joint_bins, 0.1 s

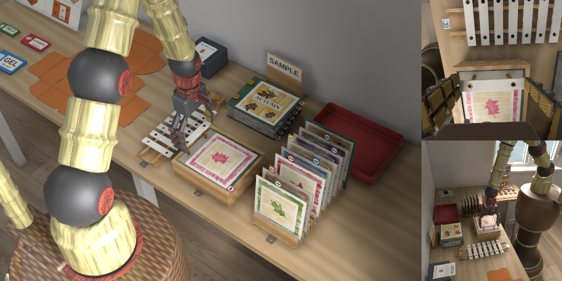R joints -17 45 -5 123 -1 17 -72, 511 143 897, 0 0 -100, 100 -2 0, 119. Torso joints 324. Base. Camera -253 -620 2075, 49 45 -75, 61 -79 -8

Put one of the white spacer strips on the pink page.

128 130 129 127 128 126 128 211 128 128 128 128
